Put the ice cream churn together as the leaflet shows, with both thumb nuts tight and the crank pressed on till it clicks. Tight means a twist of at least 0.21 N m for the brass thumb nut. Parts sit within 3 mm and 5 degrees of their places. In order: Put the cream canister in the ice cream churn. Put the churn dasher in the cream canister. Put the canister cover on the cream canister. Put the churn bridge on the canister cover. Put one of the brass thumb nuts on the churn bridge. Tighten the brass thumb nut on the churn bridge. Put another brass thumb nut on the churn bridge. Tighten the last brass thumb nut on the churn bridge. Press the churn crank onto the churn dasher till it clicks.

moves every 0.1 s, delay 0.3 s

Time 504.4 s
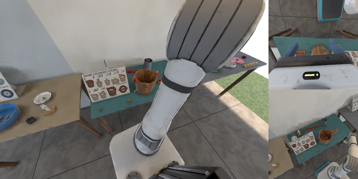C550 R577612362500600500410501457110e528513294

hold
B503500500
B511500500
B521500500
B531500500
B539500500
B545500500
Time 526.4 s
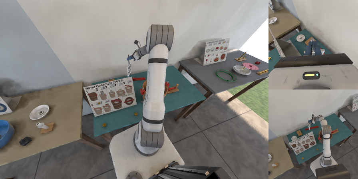C550 R492612439425557534541500591009e527530337

R549477461500522500500
R546478458500521500500
R544480455500520500500
R544483453500518500500
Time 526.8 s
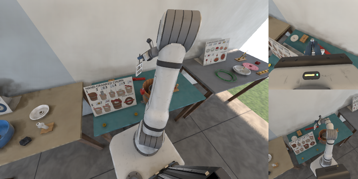C550 R515602426441557556569500573009e529518314

R543490453500517500500
R539498456499515500500
R531510466499512500500
R522521477500509500500
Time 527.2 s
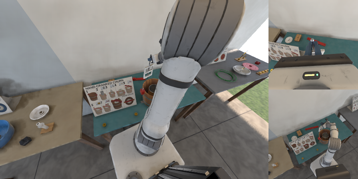C550 R535594406459557571587500550009e524512290

R513533488500506500500
R505538495500504500500
R501532499
R500520500
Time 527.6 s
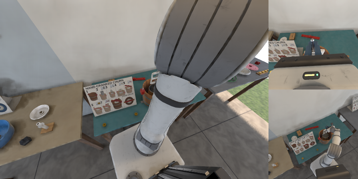C550 R547600392472557577594500535009e522512286

R500509499499500500500
hold
hold
hold
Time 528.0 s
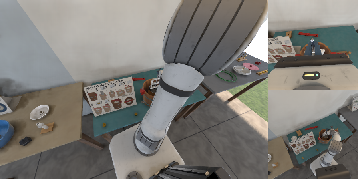C550 R547612392474557578595500532009e527513292

hold
R501502501
R501504501
R501505501501500500500
R501505500
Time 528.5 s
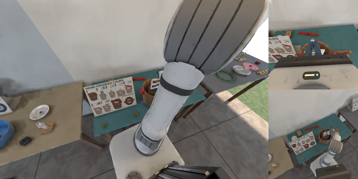C550 R547613392474558577595500532009e527513293

R500505499500500500500
R500505500
R500505500
R500504500
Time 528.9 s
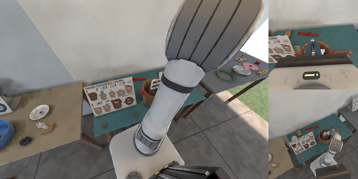C550 R548615392474557578595500532009e528513295

hold
hold
R500506499
R500513499
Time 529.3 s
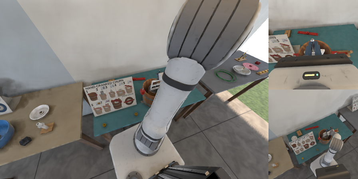C550 R548617392474557578595500532009e529514296

R500524500
R500533500
R500539500
R500541499
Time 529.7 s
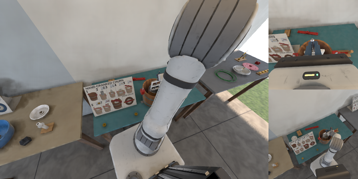C550 R548621392474557578595500532009e532515301

R500538498
R500532499
R500524499
R500518499
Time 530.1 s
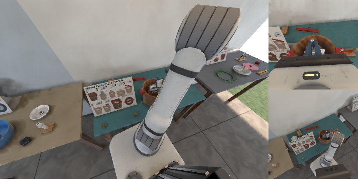C550 R548638392474557578595500532009e543521316

R500513499
R500510500
hold
hold
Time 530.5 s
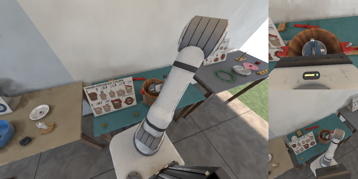C550 R548648392474557578595500532009e549526324

R500499499
hold
R500500500500500500531
hold
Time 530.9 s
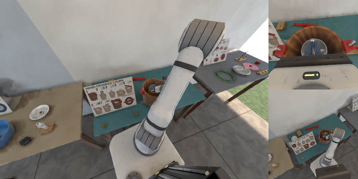C550 R548650392474557577595500532009e549527325

hold
hold
hold
hold
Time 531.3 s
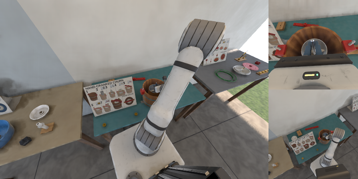C550 R548650392474557578595500532021e549527325

hold
hold
hold
hold
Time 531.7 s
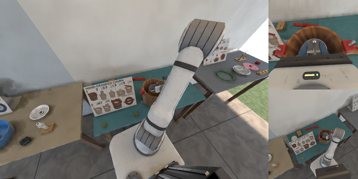C550 R548650392474557578595500532040e549527325

hold
hold
R500493500
R500484500
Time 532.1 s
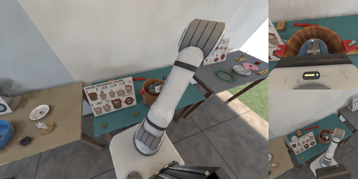C550 R548650392474557577595500532040e549527325

R498471500499497500500
R496459501499494500500
R489450503498492499500
R481448506497489498500
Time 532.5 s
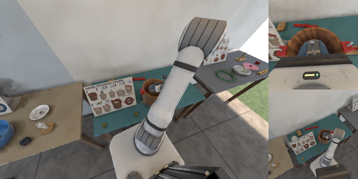C550 R548646392473558577594500533040e545523319

R470454512496487498500
R460464517496487498516
R449477521496485498500
R441489524496484498500
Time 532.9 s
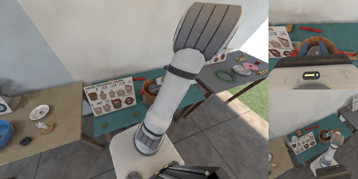C550 R542625394464561571589499546040e532515303

R439501525496482497500
R438509524496481497500
R438513523496481497500
R438515521496481496500
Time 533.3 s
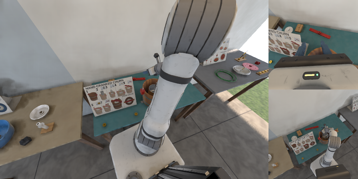C550 R519616403453567557577499564056e526515306

R437516518497480496500
R436517515497480496500
R437518511497480495500
R437520507498479495500
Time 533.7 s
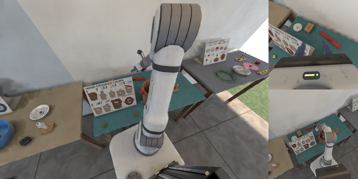C550 R492622413444573538556499583056e520520321

R437524502498479495500
R439528498498480495500
R443534497499481495500
R448540499500481495500
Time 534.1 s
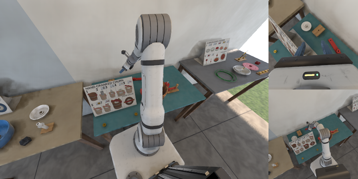C550 R465629417441579518528499596056e509528335

R452545502500481495500
R455549504500482495500
R457551505500483495500
R459552506501484495500
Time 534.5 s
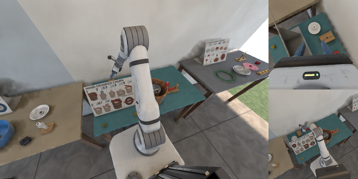C550 R441645417446584500499500600056e495542349

R461553507502485496500
R464552507502486497500
R468547507501488497500
R473540507501491498500
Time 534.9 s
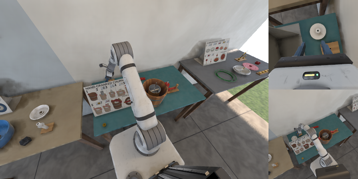C550 R423667419455588488474500597056e480564360

R481529505501495499500
R489517503501497500500
R496507502
hold
